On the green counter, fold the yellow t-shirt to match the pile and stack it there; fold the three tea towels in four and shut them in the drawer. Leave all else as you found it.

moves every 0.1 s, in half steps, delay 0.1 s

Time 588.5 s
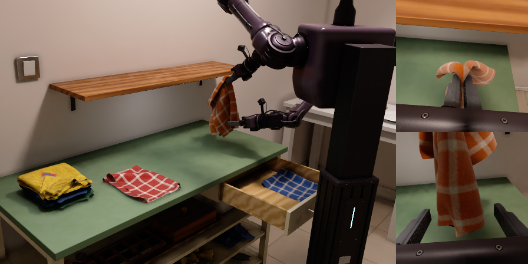C520 R550643700429524566568500573098e653578687 L539599708442564550567503574006e533506646

hold
hold
L503498498
hold
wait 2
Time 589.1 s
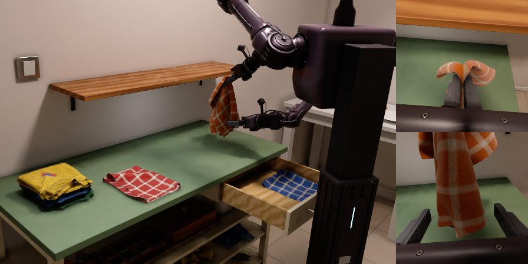C520 R550643701429524566568500573098e654578688 L539599708442564550567503574006e533506645

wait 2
R502498499500500500486
R500498500500500500474e509512496
R500500500e511518495
R502500499e509516496
R502498499
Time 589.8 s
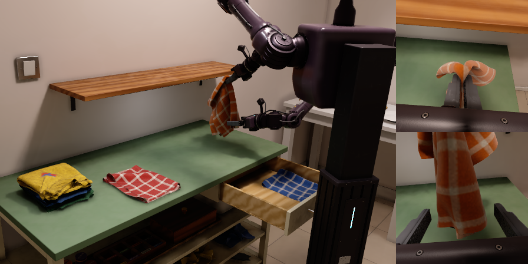C520 R550644701429524566568500573097e655580687 L539600708442564550567503574006e533506646

hold
hold
hold
hold
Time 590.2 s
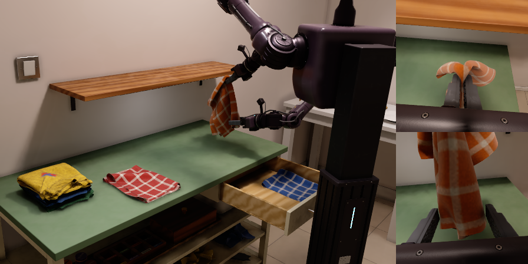C520 R549644701429524566568500573072e656581687 L539599708442564550567503574006e533506645

R502498499500500500490
R502498499500500500490
R502498499500500500490e509512496
hold
hold
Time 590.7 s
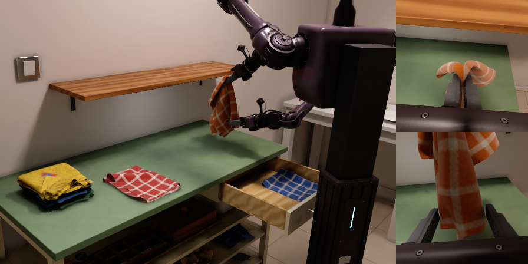C520 R549644701429525566568500573071e656582687 L539599708442564550567503574006e533506645

R503498498501500502496
R503498498501500502489
R502498499500500500500
R502498499
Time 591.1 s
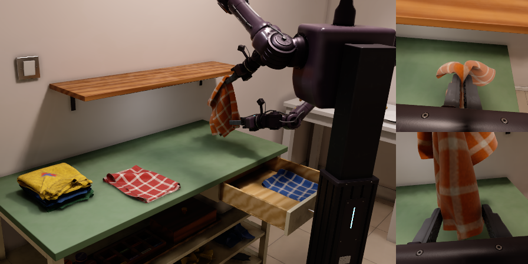C520 R549644701429524566568500573054e656583686 L539599708442564550567503574006e533506645

hold
R503498498500500500490
R503498498
hold
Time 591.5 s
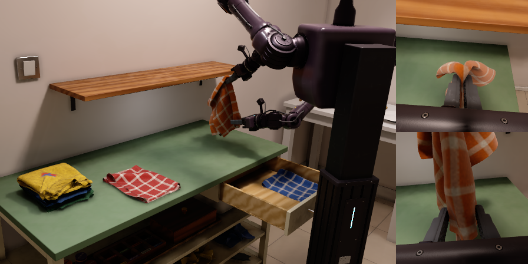C520 R549644701429524566568500573041e657583686 L539599708442564550567503574006e533506646

hold
R502498499500500500490
R502498499500500500490
hold
R503498498
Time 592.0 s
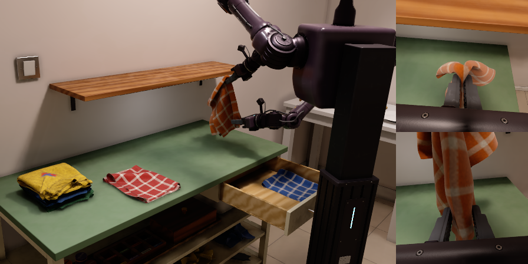C520 R549644701429524566568500573031e657583686 L539599708442564550567503574006e533506645

R503498498501500502492
hold
R503498498500500500500
hold
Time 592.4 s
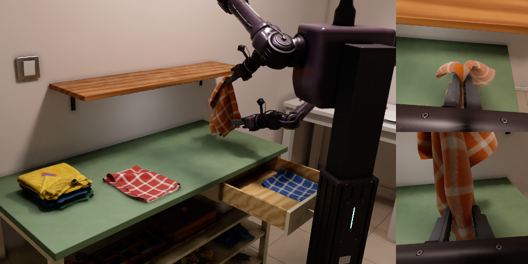C520 R549644701429524566568500573031e656583686 L539599708442564550567503574006e533506645

R502498499
hold
hold
R503498498500500500490
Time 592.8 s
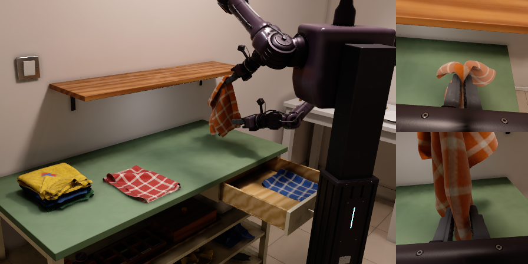C520 R549644701429524566568500573023e657583686 L539599708442564550567503574006e533506645

hold
hold
hold
R502498499500500500493
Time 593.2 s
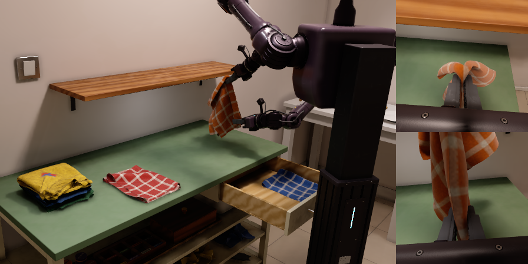C520 R549644701429524566568500573015e657583686 L539599708442564550567503574006e533506645

R502498499500500500493
R503498498500500500495
hold
hold
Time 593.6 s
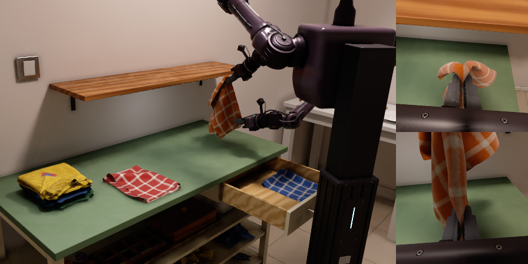C520 R549644701429525566568500573006e657583686 L539599708442564550567503574006e533506645

hold
hold
hold
hold
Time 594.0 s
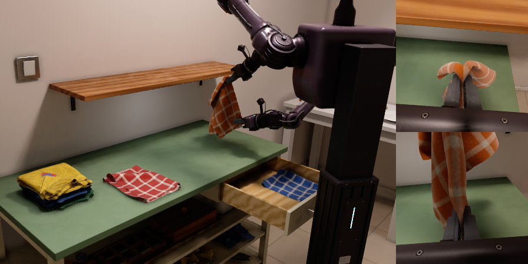C520 R550644701429525566568500573004e657583686 L539599708442564550567503574006e533506645

hold
hold
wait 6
Re494492502
Re478472507
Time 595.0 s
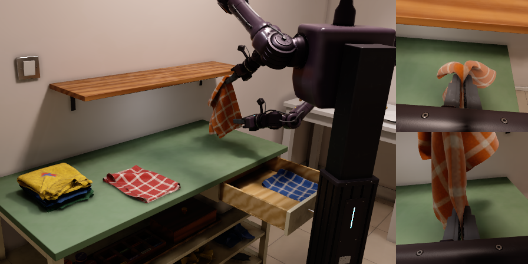C520 R550644701429525566568500573004e657583686 L539599708442564550567503574006e533506645

Re468458509
Re465454509
R502498499e467456505
Re465456501
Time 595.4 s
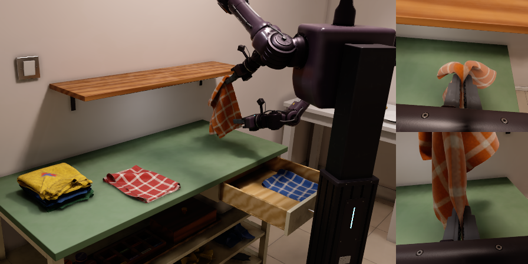C520 R549644701429524566568500573004e650574688 L539600708442564550567503574006e533506646

Re473460499
R507500496495500496500e496474505 L503500498499500498500
R511500491490498492500e519486514 L503502498497500495500
R516498487489498491500e531492518 L502502499494500494500
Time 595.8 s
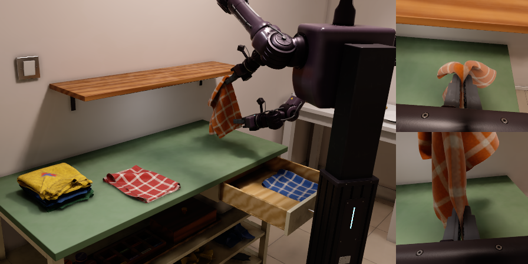C520 R550644701429527565568500573004e645565688 L539600708443565549567503574006e533506645

R518494483487498492500e536496519 L502502499494500494500
R520494480487498492500e538500518 L502506499496500493500
R521494477488498489500e544502516 L502508499496500493500
R524494475486500485500e550512515 L503508498493500493500
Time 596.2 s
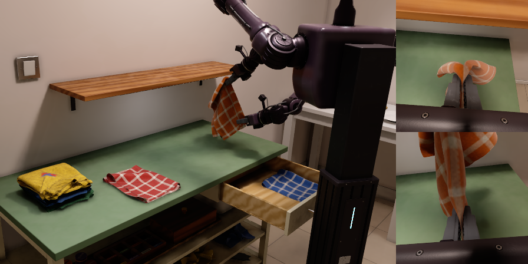C520 R554643697431538561567503574004e652564692 L539601708446570546567503574006e530507643

R526496474483500482500 L505510497492500491500
R527496472482500480500 L506516494491500489500
R530494469482500480500 L504520495491500489500
R530492469482498480500 L504522495491500489500
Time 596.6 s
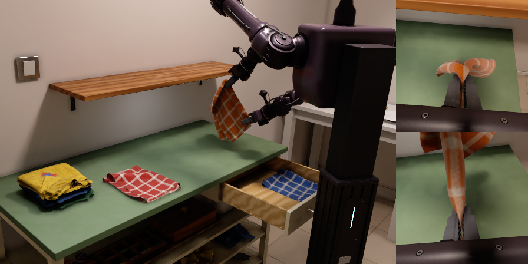C520 R559642691437555555567503574004e664569695 L539605708451577541567503574006e527508642

R531492470482498480500e545554485 L504522495491500489500
R531494470481500479500e531564475 L506524494491500489500
R530496469481500479500 L509526492491500489500
R531496467481500479500 L509528489489500491500
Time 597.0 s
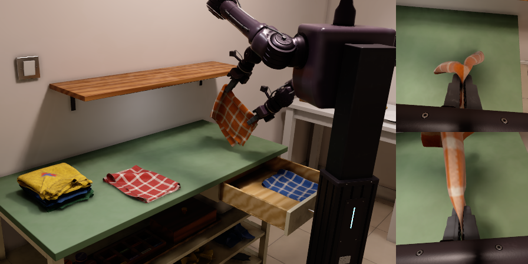C520 R565641685446571545567503574004e674581691 L540610707458583535567503574006e524511641

R532496469481500479500 L511530488489498491500
R531496470481500479500e467558450 L513530487491498489500
R525496469481500479500e449520476 L515530486491500489500
R521494470483500482500e446448531 L513528487492500491500e486532504
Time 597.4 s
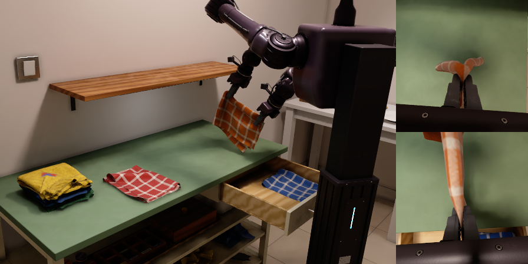C520 R572640678457584534567504574004e673596681 L542617705464589528567504574006e522515642

R522494476487500484500e455406559 L511528488493500493500e484534505
R526498478486500483500e464404550 L513526487495500492500
R527496475485500481500e468418535 L519526485493500493500
R527494475486500483500e473430525 L521526484493500493500
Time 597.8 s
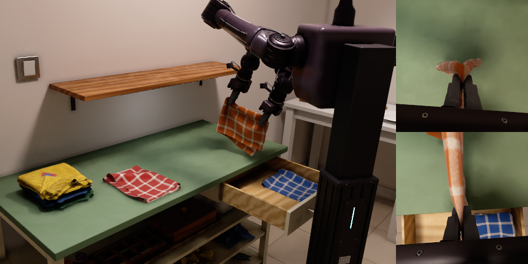C520 R576639673468592524567504574004e664581689 L544624702470593523567503574006e519521643

R525496476485500484500e478440517 L518526483493500493500
R520496480486500485500e483456511 L515524486493500493500
R518496483490500488500e490468507 L513522487496500493500e495524503
R516496485491498489500e492476505 L513518487497500495500e489528502
